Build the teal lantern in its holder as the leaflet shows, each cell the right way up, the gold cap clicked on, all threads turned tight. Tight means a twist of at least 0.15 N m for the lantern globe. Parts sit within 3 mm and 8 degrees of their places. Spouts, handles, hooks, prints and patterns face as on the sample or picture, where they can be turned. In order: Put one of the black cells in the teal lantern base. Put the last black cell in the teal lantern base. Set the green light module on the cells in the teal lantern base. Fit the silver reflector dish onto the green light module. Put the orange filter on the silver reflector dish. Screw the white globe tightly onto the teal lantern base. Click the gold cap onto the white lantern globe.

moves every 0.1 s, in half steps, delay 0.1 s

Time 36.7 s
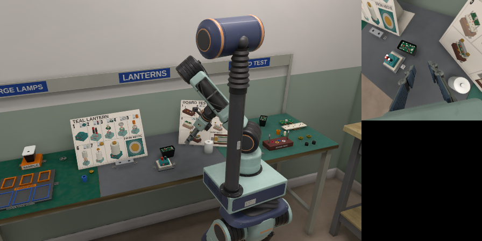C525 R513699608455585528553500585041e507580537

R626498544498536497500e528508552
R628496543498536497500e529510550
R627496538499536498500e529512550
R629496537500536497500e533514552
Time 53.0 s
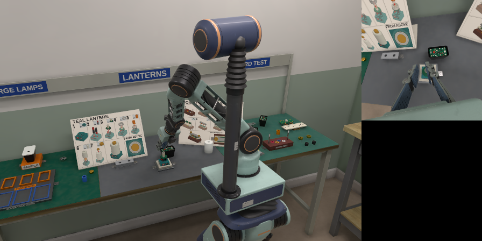C525 R465697581468581550584500554024e498577487

B500519501
B500521500
B500524500
B500527500
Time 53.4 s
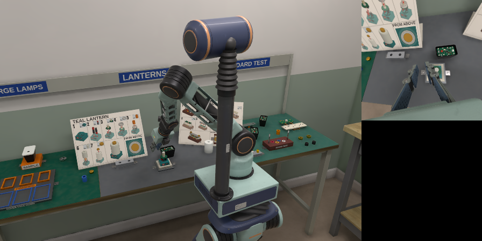C525 R457697578468581550584500554024e489577483

B500529501
B500531501
B500533501
B500534500
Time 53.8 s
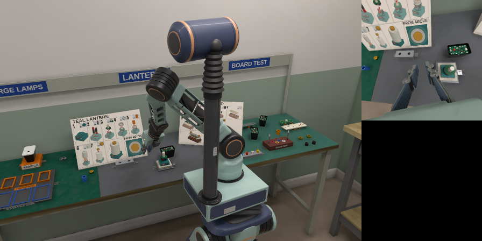C525 R444697572468581550584500554024e477577478

B500536500
B500537501
B500538501
B500538501
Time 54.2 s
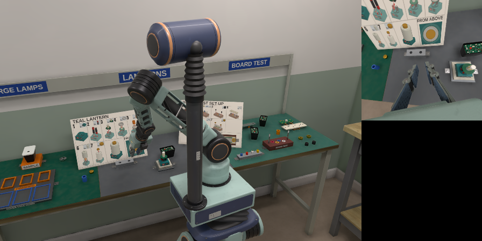C525 R429697566468581549584500554024e462577472

B500540500
B500540501
R500500500 B500539501
B500539501
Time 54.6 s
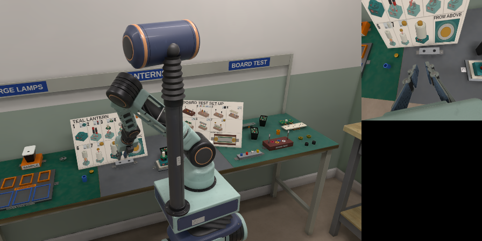C525 R413697559468581549584500554024e446577465

B500539500
B500539500
B500538501
B500536501
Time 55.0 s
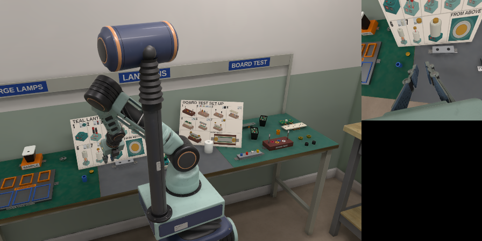C525 R398697553468581549584500555024e431577459

B500535501
B500533500
B500532500
B500530501
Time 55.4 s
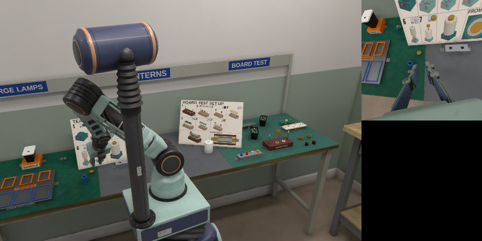C525 R384697547468581549584500555024e417577453

B500527501
B500525500
B500522500
B500520501
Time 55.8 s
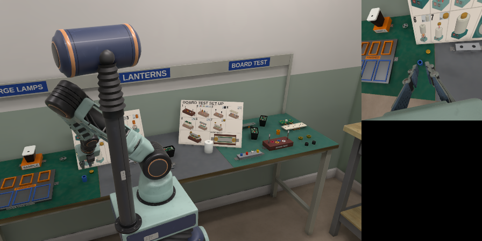C525 R374697542468581549584500555024e407577448

B500518501
B500515500
B500511500
B500508500
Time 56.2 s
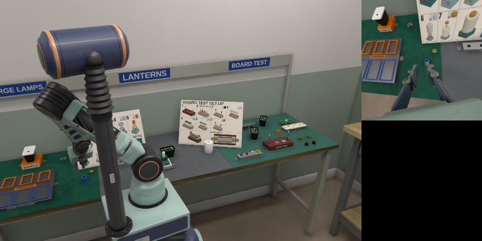C525 R368697540468581549584500555024e401577446

B500506500
hold
hold
hold
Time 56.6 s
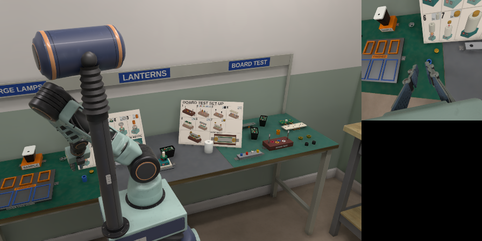C525 R366697539468581549584500555024e400577445

R480498510500500500540
R455498520
R430500533
R418500540
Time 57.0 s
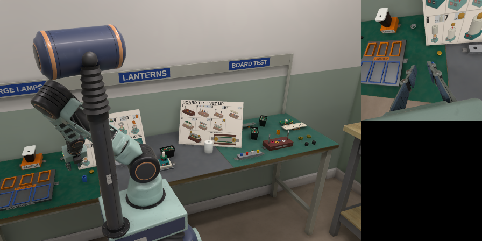C525 R358697543468581549584500555048e399576452

R428498537500502500500
R447498529
R454498526
R452498525
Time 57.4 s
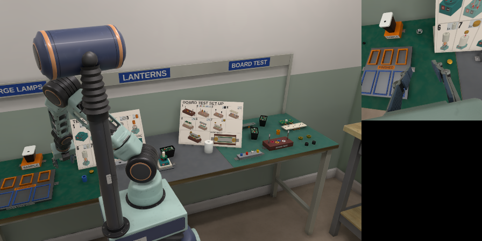C525 R345697550469581550584499554064e402574471

R437496539498502501500
R421500551498504501500
R416506564498504501500
R422512569498504501500
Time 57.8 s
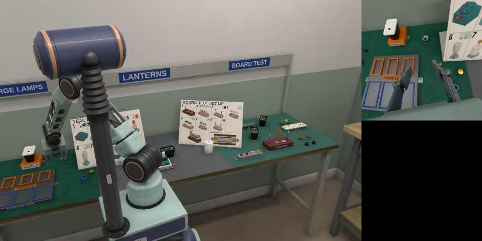C525 R329697561471581550586499551064e404579492

R440516574500506503500
R460522574501506502500
R482528577501506502500
R501536583501508502500
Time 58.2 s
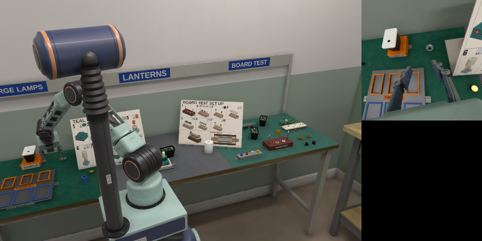C525 R320701577473581552589500546064e400592506

R510546585501508502500
R509552580501508502500
R505548561501506502500
R498538538
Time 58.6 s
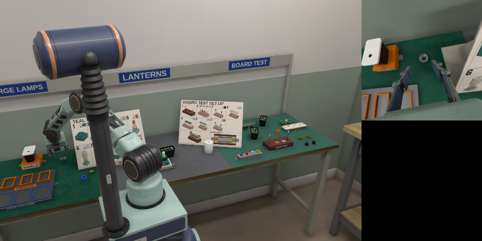C525 R322711594477581553591500541064e399606516

R496524518
hold
hold
hold
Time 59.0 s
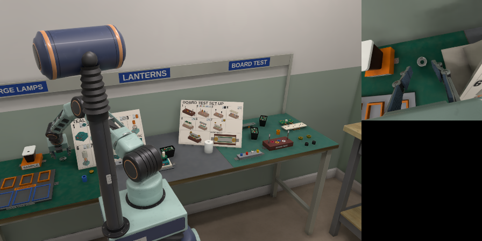C525 R321714596476581554591500541064e398609517

R500500500
hold
hold
R495508511500500500491
R491518521
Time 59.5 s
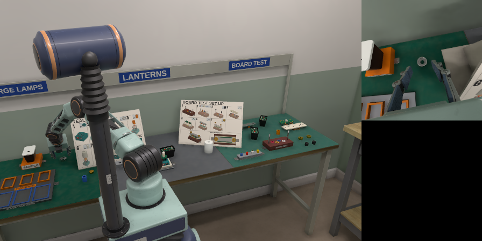C525 R321714597476581554591500541063e398610517

R490530530
R488532531
R490530527
R491522519
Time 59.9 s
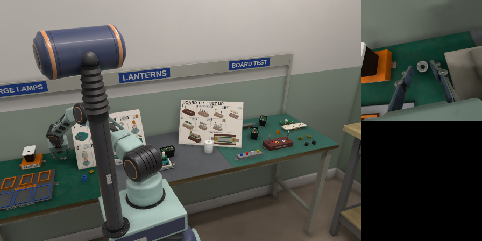C525 R319721604476581553591500540055e397621522

R496512508
R498504501
hold
hold
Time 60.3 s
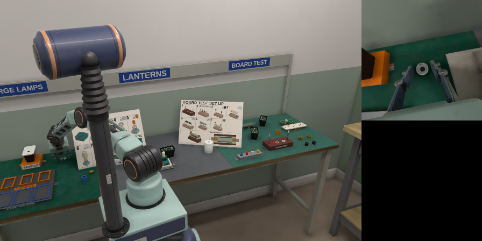C525 R318723605476581554591500541055e397623522

hold
R500500500500500500479
hold
hold
hold
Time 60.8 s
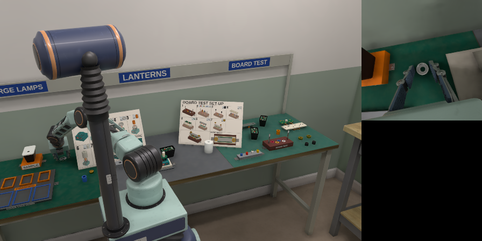C525 R318722605476581554591500541038e397623522

hold
hold
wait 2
R500478500
R502452496
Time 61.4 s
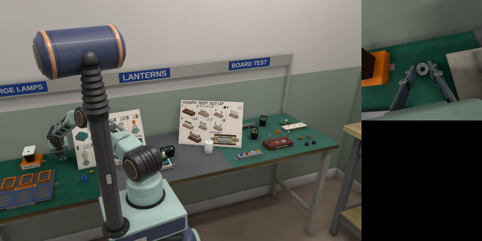C525 R318721605476581554591500541037e397622522

R511426485
R520414470
R535414450
R547426429
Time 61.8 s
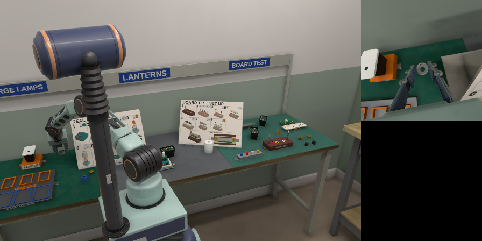C525 R322704598475581554591501541037e402603517

R560444412
R569456398
R578466393
R583470397
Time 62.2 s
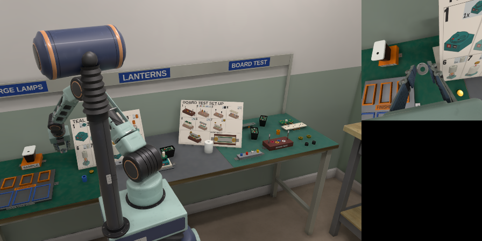C525 R337693578475580554591501541037e408580500

R594474412
R607476427499504498500
R622478446499508498500
R629482463499510498500
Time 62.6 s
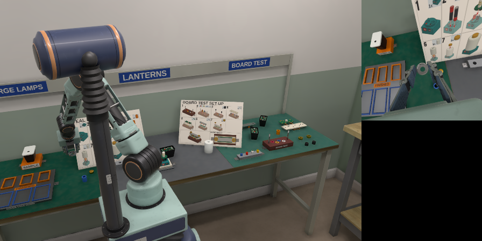C525 R359687562476580555592501539037e418566483

R633488482499512498500e551464455
R635490495499514498500e551470468
R635494508499516498500
R637496519500516497500
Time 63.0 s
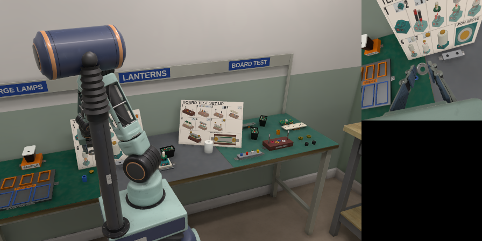C525 R387684560481581556595501530037e431558476

R636498527500518497500
R631498531499518498500
R629498535499518498500
R632498538500520500500
